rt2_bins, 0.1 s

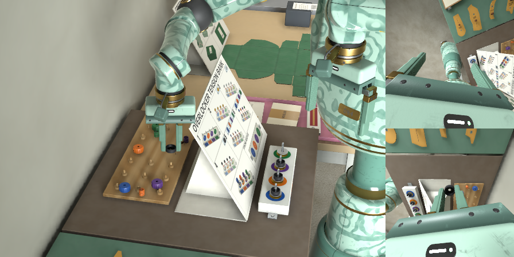R 477 -249 252, 1 -1 -100, 77 -64 1, 24. L 390 134 467, 0 0 -100, 0 -100 0, 110. Base. Camera 1264 729 1080, -56 -64 -53, -75 66 -1

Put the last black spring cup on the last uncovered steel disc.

0 114 142 127 127 128 113 221 128 128 128 128 128 128 0 128 128 128
